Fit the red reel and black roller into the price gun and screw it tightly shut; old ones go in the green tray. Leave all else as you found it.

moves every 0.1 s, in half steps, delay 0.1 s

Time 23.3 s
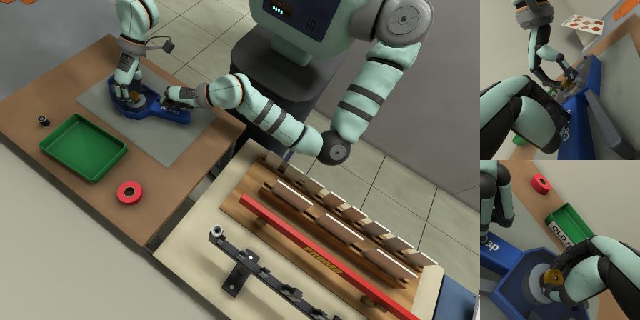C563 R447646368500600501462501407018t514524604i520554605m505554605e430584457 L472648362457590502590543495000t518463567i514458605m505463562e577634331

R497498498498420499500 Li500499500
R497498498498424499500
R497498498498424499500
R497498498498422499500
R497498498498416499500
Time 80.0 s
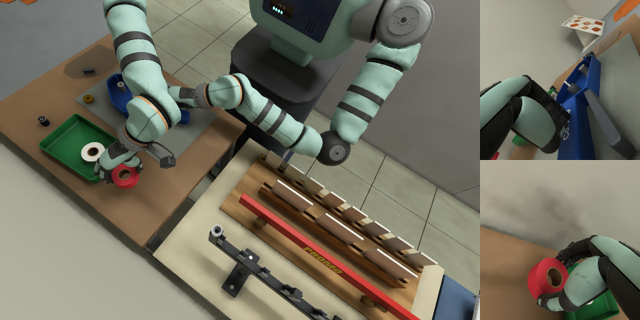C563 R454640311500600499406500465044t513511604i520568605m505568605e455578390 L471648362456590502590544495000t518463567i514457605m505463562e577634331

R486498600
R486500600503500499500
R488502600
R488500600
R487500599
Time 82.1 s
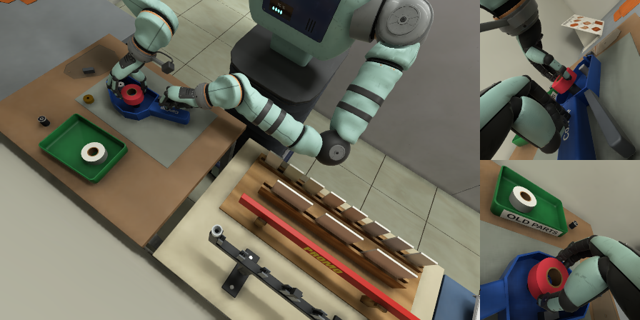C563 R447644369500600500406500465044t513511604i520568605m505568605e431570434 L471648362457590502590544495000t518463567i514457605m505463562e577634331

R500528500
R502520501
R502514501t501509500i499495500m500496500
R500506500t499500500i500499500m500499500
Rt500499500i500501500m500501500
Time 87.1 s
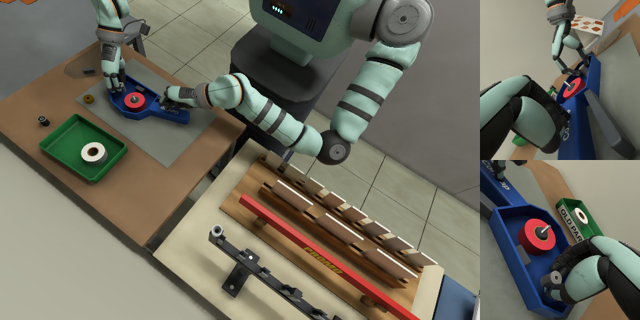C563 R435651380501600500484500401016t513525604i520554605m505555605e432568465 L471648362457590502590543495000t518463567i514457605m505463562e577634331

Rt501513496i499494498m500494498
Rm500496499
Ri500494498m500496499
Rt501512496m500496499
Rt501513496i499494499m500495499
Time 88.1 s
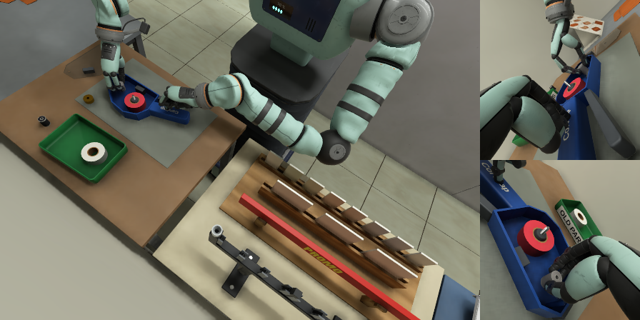C563 R435649380501600500484500401010t513529604i520551605m505551604e433567466 L471648362457590502590543495000t518463567i514457605m505463562e577634331

R479448460t501512496i499493498
R467468434t501510497i499494498
R457486415t500507498i499495498m500497499e486504425
R453494410t500509497i499494498e488508417
R453498410t501511496m500496498e493518417
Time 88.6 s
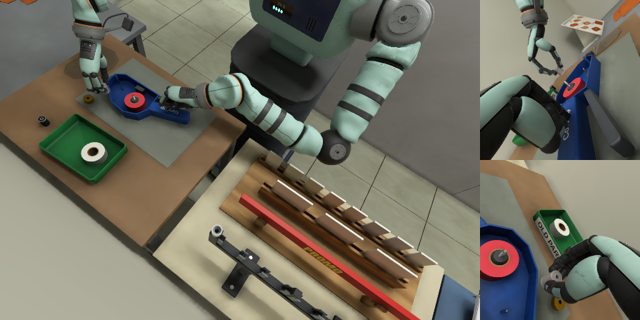C563 R428640367501600501484501401010t513529604i520551605m505551604e431565456 L471648362457590502590543495000t518463567i514457605m505463562e577634331

R453500410499500502500t501513496i499493498m500495498e496526415
R455508418t501512496e501532419
R464526435t501513496i499492497m500493498e504538430
R475538455e505536447
R487546479
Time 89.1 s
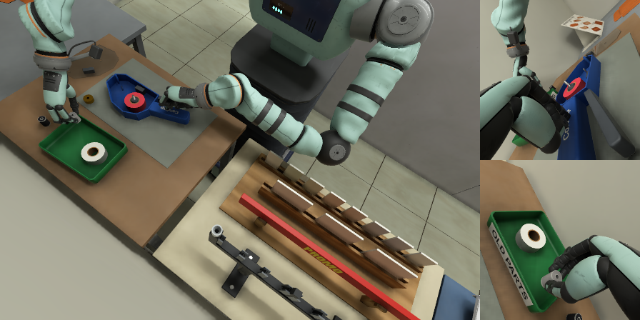C563 R416642344501600501484501401009t513529604i520551605m505551604e431572434 L471648362457590502590543495000t518463567i514457605m505463562e577634331

R495540493 Li501504498
R500528500t501511496i498494498m500495498
R500516500t501506498i499497499m500498499
R500508500t500501500i501500500m500499500
Rt500499500i501501500m500501500
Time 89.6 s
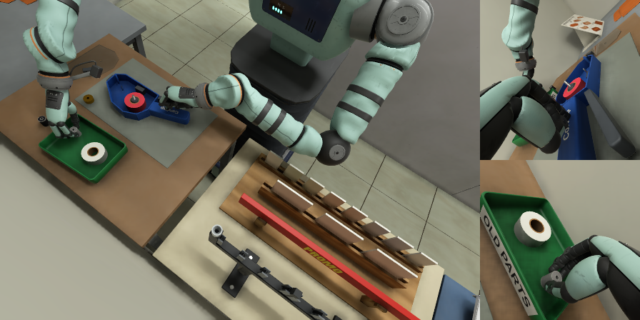C563 R414652341500600500484500401010t513528604i520550605m505551605e431578429 L471648362457590502590543495000t518463567i514457605m505463562e577634331

Rt500499500i500502500m500502500
Rt500498500i500502500m500503500
Rt500498500i500503500m500503500
Rt500497500i500503500m500504500
Rt500497500i500503500
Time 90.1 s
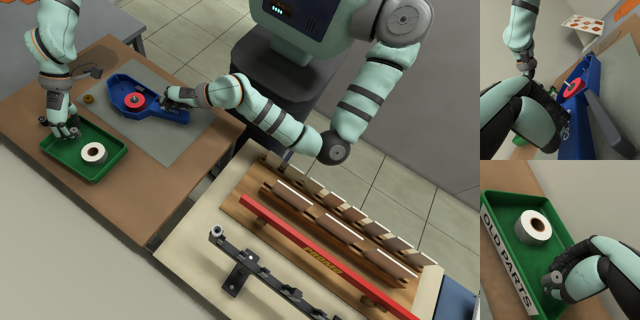C563 R414652341500600500484500401015t513526604i521553605m505554605e431578429 L471648362457590502590543495000t518463567i514457605m505463562e577634331

Ri499503500
Rt500498500
Rm501500500
hold
hold
R500490500
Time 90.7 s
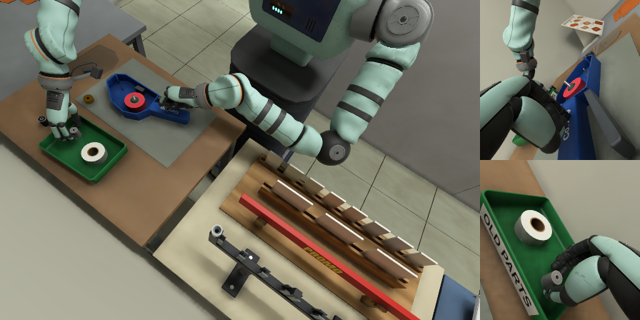C563 R414652341500600500484500401022t512522604i520557605m505557605e431578429 L471648362457590502590543495000t518463567i514457605m505463562e577634331

R499478502
R491466504
R476460509t500498500i500501500m500501500 L500520500
R451474516
R431496523
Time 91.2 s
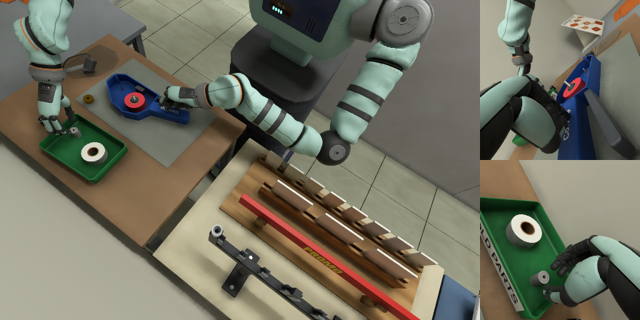C563 R412645342500600500484500401022t512522604i520557605m506557605e431576432 L471648362457590502590543495000t518463567i514457605m505463562e577634331

R428508525
R434510522 Li500504498
R453508517
R472506509
R486502504
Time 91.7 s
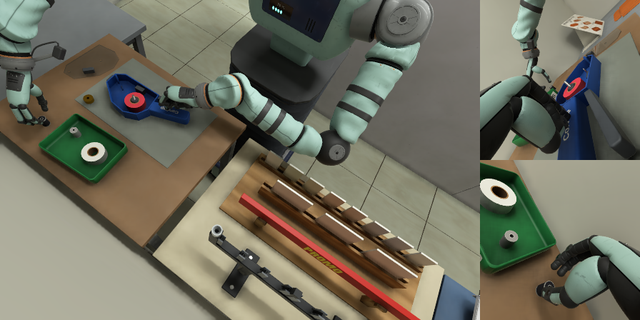C563 R394647348501600500484500401025t512520604i520558605m506558605e431583432 L471648362457590502590543495000t518463567i514457605m505463562e577634331

hold
hold
hold
R504508498
R504520498t500502500i500498500m500498500
R501524498t500504500i500496500m500496500 Li500503498
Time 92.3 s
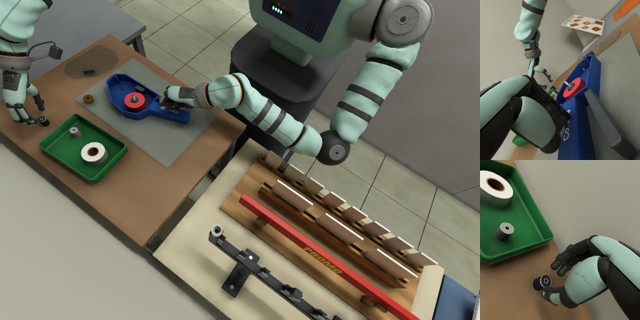C563 R393648348500600500484500401025t512520604i520558605m506558605e431585431 L471648362457590502590543495000t518463567i514457605m505463562e577634331

R501522498t500504500
R501512498t501504500i500499500m500499500
R500502500t500501500i500499500m500499500
Rt500502500i500499500m500499500
Rt501507498i500496499m500496499
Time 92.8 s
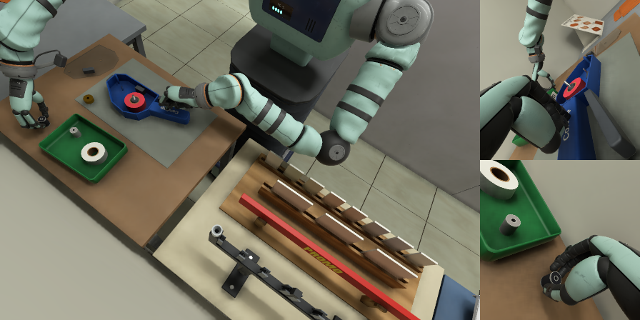C563 R393653348500600500484500401017t513525604i520555605m506554605e431588430 L471648362457590502590543495000t518463567i514457605m505463562e577634331

Rt500503500i500496500m500496500
Rt500500501m500496500
Rt500501500i500501500m500499500
Rt501509497i499499499m499498498
Rt501514495i499496498m499496497
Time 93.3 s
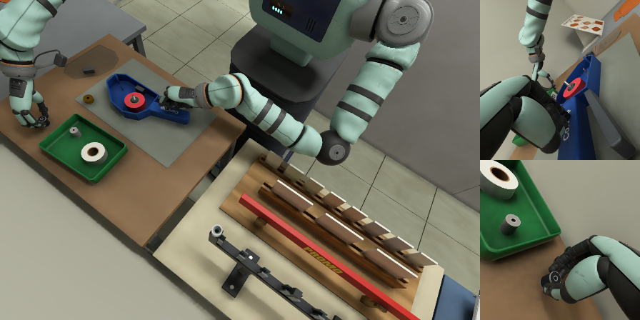C563 R393653348500600500484500401013t513525605i520551605m506551605e431588430 L471648362457590502590543495000t518463567i514457605m505463562e577634331

Rt501509497i499496499m500497498 Li500503499
Rt500508498i499495499m500495499
Ri499494499
hold
Rt501510497m500495498
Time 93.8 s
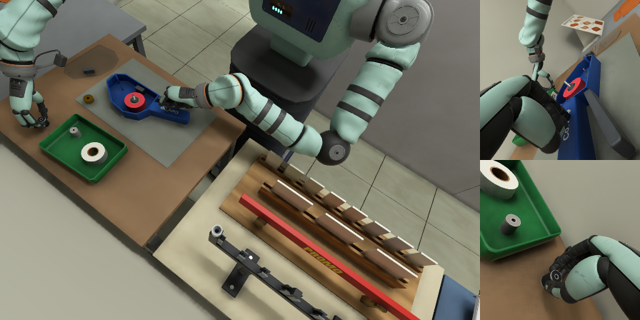C563 R393653348500600500484500401010t513528604i520552605m505551605e431588430 L471648362457590502590543495000t518463567i514457605m505463562e577634331

hold
R500488500t501512496i499494498m500494498e501488498
R502474501
R509456505
R516444512t501513496i499493498m500494497
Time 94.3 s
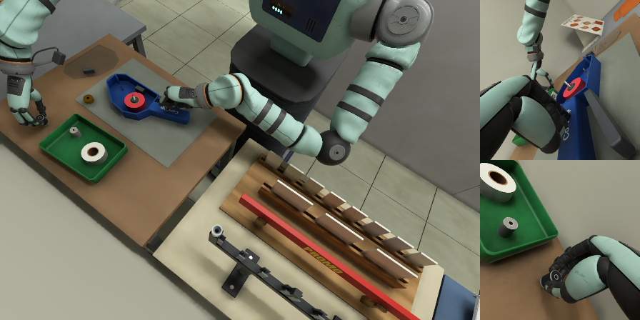C563 R393650348500600500484500401010t513528604i520551605m505551605e431585431 L471648362457590502590543495000t518463567i514457605m505463562e577634331

R537454528m500493497
R560472544t501514495
R574486555
R579496560i499493497e503458567
R579500560e506462561
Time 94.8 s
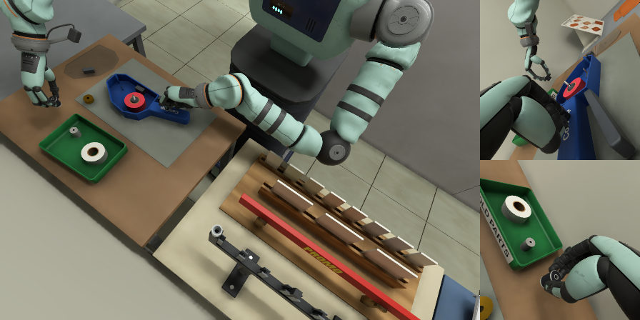C563 R405640357499600500484500401010t513529604i520551605m506551605e429573446 L471648362457590502590543495000t518463567i514457605m505463562e577634331

R580500558
R581500559
R580500558
R569506552
R556512542
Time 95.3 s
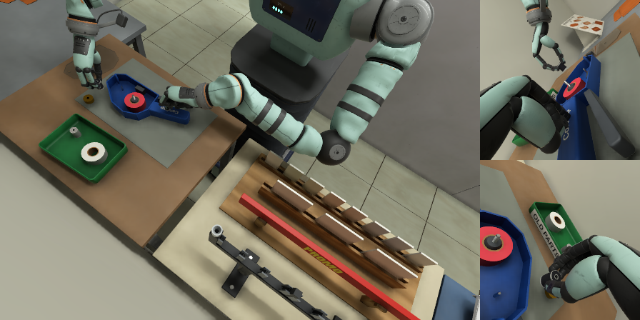C563 R427640374499600500484500401009t513529604i520551605m506551605e432565463 L471648362457590502590543495000t518463567i514457605m505463562e577634331

R536520526 Li501504498
R517522510
R505514503
hold
hold
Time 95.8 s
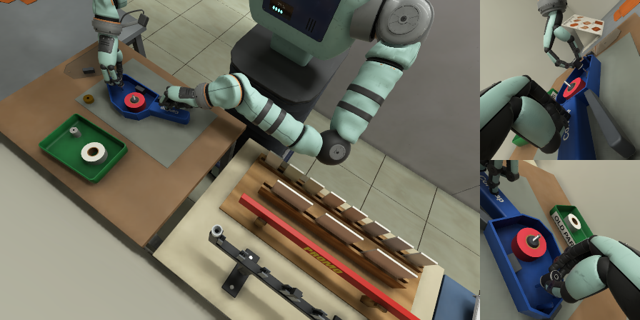C563 R435645380500600500484500401009t513529604i520551605m506551605e433566468 L471648362457590502590543495000t518463567i514457605m505463562e577634331

hold
R500498500497500501500
R499500502
R501502503497500501500
R502504501
